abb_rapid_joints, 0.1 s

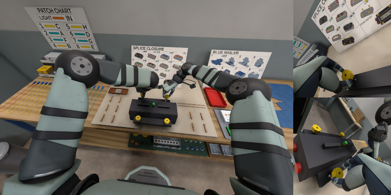R joints 114 10 27 57 -22 -71 -87, 565 -79 116, 0 0 -100, -39 92 0, 13, tips 13 22 104, 13 57 105, 5 38 53, -8 36 47. L joints 127 0 48 91 65 -3 25, 564 82 116, 1 0 -100, -87 -49 -1, 13, tips 14 -22 104, 13 -57 105, 5 -37 53, -9 -36 47. Torso joints 676. Base. Head 6 49. Camera 133 7 586, 65 7 -75, 10 -99 0
T_ROB_R: MoveAbsJ [114.3,10.5,26.6,56.8,-21.6,-71.3,-87.4], vmax, fine, tool0;
T_ROB_R: g_MoveTo 12.5;
T_ROB_R: Set_thumb [12.8,22.3,104.1];
T_ROB_R: Set_index [12.7,57.2,105.3];
T_ROB_R: Set_middle [5.2,37.6,53.0];
T_ROB_R: Set_ring [-8.3,36.0,46.9];
T_ROB_L: MoveAbsJ [127.4,-0.5,47.7,90.9,64.7,-3.0,24.5], vmax, fine, tool0;
T_ROB_L: g_MoveTo 12.5;
T_ROB_L: Set_thumb [13.5,-22.2,104.3];
T_ROB_L: Set_index [12.7,-57.2,105.4];
T_ROB_L: Set_middle [5.2,-37.3,52.9];
T_ROB_L: Set_ring [-8.6,-36.2,47.0];
Set_torso [676.2];
Set_base [0.0,0.0,0.0];
Set_head [5.9,48.8];

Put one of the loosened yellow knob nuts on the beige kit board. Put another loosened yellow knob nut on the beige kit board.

T_ROB_R: MoveAbsJ [114.4,10.5,26.5,57.3,-21.7,-71.0,-87.4], vmax, fine, tool0;
T_ROB_R: g_MoveTo 0.0;
T_ROB_R: Set_thumb [13.9,35.6,100.5];
T_ROB_R: Set_index [15.2,43.0,101.3];
T_ROB_R: Set_middle [5.2,37.6,52.9];
T_ROB_L: MoveAbsJ [127.5,-0.2,47.7,91.1,64.7,-3.0,24.4], vmax, fine, tool0;
T_ROB_L: g_MoveTo 0.0;
T_ROB_L: Set_thumb [14.7,-36.4,100.3];
T_ROB_L: Set_index [14.7,-43.3,101.6];
T_ROB_L: Set_middle [5.2,-36.8,53.5];
T_ROB_L: Set_ring [-8.6,-36.2,46.9];
